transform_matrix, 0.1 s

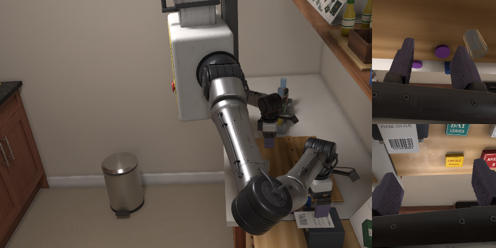R 280 -350 1066, 0 0 -100, 0 -100 0, 94. L 277 135 978, 0 0 -100, -27 -96 0, 50. Base. Camera -105 -1217 1861, 3 87 -49, 99 -8 -8
right matrix: 1.000 0.002 0.000 0.280 0.002 -1.000 -0.002 -0.350 0.000 0.002 -1.000 1.066; gripper: 0.094
left matrix: 0.963 -0.269 0.000 0.277 -0.269 -0.963 0.001 0.135 0.000 -0.001 -1.000 0.978; gripper: 0.050
base: 0.000 0.000 0.000

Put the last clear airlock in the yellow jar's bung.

right matrix: 1.000 0.002 0.000 0.280 0.002 -1.000 -0.001 -0.350 0.000 0.001 -1.000 1.067
left matrix: 0.956 -0.293 0.001 0.255 -0.293 -0.956 0.002 0.080 0.001 -0.002 -1.000 0.966
